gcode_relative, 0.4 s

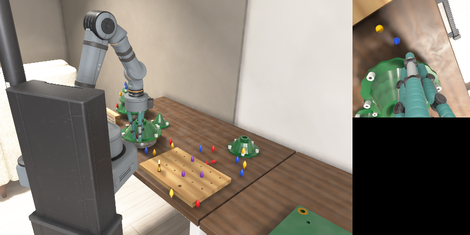R 376 39 75, 0 0 -100, -97 23 0, 22. Base. Camera -592 -502 664, 85 32 -41, 36 -93 1

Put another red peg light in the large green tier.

G91 G1 X0.0 Y0.0 Z3.7 A0.0 B0.0 C0.0 S29.5
